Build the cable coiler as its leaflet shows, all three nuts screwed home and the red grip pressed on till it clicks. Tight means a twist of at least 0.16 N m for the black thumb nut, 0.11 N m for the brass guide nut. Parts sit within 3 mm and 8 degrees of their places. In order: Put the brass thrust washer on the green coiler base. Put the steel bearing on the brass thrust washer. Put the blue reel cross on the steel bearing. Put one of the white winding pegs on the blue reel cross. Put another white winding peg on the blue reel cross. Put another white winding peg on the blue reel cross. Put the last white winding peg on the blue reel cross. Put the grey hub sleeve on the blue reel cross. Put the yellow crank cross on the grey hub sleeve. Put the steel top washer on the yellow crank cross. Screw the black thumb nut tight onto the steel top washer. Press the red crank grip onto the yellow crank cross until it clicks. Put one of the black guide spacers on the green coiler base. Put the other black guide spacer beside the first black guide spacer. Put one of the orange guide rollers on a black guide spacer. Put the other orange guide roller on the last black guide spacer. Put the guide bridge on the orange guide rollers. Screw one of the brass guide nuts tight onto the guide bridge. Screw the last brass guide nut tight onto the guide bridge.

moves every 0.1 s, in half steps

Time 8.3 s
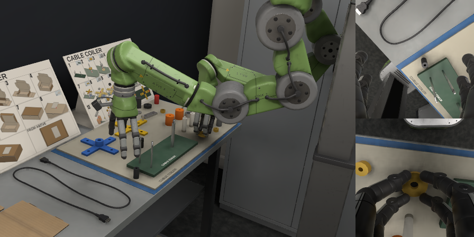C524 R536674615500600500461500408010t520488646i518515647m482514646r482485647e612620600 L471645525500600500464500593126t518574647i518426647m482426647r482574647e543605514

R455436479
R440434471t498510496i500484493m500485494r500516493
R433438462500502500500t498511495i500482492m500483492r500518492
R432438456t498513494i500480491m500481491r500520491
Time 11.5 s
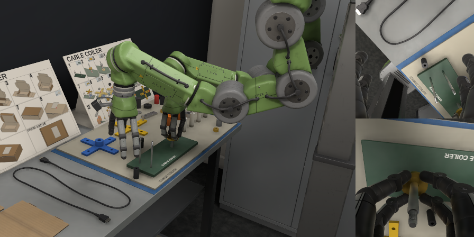C524 R507668586501600500459501409010t520488646i518514647m482514646r482485647e582617598 L470645525500600500464500593126t518574647i518426647m482426647r482574647e544604514

R504540502
R502518500
hold
R502500502
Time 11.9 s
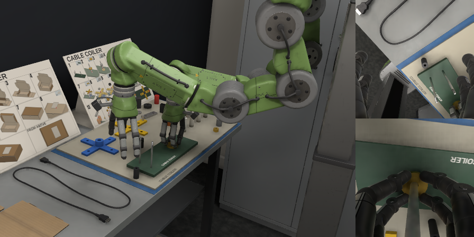C524 R507674586500600500459500409010t520489646i518514647m482514646r482485647e583620598 L471645525500600500464500593126t518574647i518426647m482426647r482574647e544604514

Re504490502
hold
hold
Rt499512494i500481491m500482491
Rt499505497i500489495m500490495r500512495
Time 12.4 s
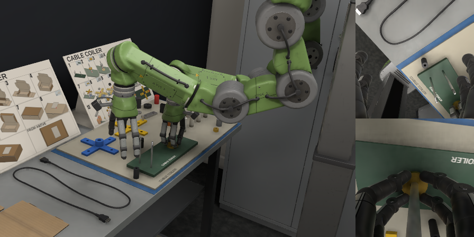C524 R507674586500600500459500409010t520489646i518514647m482514646r482485647e583619598 L471645525500600500464500593126t518574647i518426647m482426647r482574647e544604514

Rt499491500i500504499m500505499r500497499
Rt499482501i500515500m500515500r500486500
Rt498481501i500517500m500518501r500484500
Rt499489500m500513501
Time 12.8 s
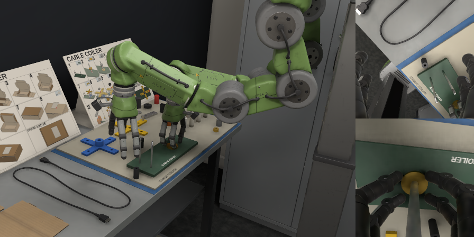C524 R507674586500600500459500409036t519473647i518525646m482525646r482475647e583619598 L471645525500600500464500593126t518574647i518426647m482426647r482574647e544604514

R504488500i500506500r500495500
R502474500
R502452502
R502430504500502500500
